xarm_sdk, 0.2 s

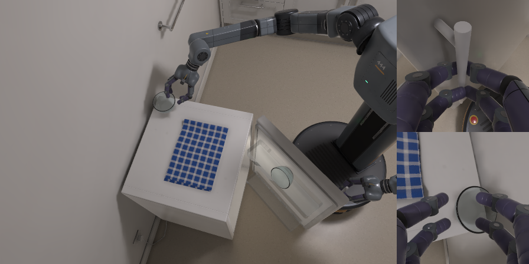R 734 -549 465, 65 4 -76, 53 -74 42, 40, tips 22 -30 176, 22 29 176, -22 29 176, -22 -29 176. L 270 195 209, 64 -40 -66, -53 -85 0, 0, tips 23 3 174, 22 -3 175, -22 -2 173, -22 9 176. Camera 854 271 1741, -9 -42 -90, -87 47 -13
right.set_servo_cartesian([733.5, -548.5, 465.4, 151.1, -30.3, 51.2])
right.set_gripper_position(222)
right.move_thumb(22.1, -29.7, 175.8)
right.move_index(22.1, 29.0, 176.1)
right.move_middle(-22.1, 29.1, 176.1)
right.move_ring(-22.1, -29.4, 175.9)
left.set_servo_cartesian([270.2, 194.6, 208.8, 180.0, -49.0, -31.8])
left.set_gripper_position(0)
left.move_thumb(23.1, 3.1, 174.1)
left.move_index(22.1, -3.3, 175.2)
left.move_middle(-22.1, -2.4, 172.8)
left.move_ring(-22.1, 9.2, 176.4)

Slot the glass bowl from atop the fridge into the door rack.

right.set_servo_cartesian([734.9, -548.7, 462.5, 151.0, -30.3, 51.5])
right.set_gripper_position(220)
right.move_thumb(22.1, -28.3, 175.8)
right.move_index(22.1, 28.2, 176.1)
right.move_middle(-22.1, 28.2, 176.1)
right.move_ring(-22.1, -28.0, 175.8)
left.set_servo_cartesian([270.0, 197.2, 208.9, 180.0, -49.9, -31.7])
left.move_thumb(22.4, -19.4, 159.9)
left.move_index(22.1, 32.2, 150.8)
left.move_middle(-22.1, 30.5, 151.9)
left.move_ring(-22.1, -31.1, 150.6)
